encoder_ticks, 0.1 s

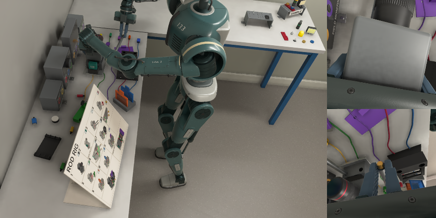R joints -12 63 8 123 -95 81 136, 347 -299 131, 15 44 -88, -94 33 1, 13. L joints 71 -13 -79 43 -93 69 129, 502 -183 102, -9 -44 -89, -98 20 0, 82. Torso joints 493. Base. Camera 401 1108 1226, -15 -62 -77, -99 12 10
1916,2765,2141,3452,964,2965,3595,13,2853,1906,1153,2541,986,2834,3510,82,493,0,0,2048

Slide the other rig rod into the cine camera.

1915,2765,2143,3459,963,2966,3601,0,2857,1937,1157,2577,993,2847,3505,69,494,0,0,2048
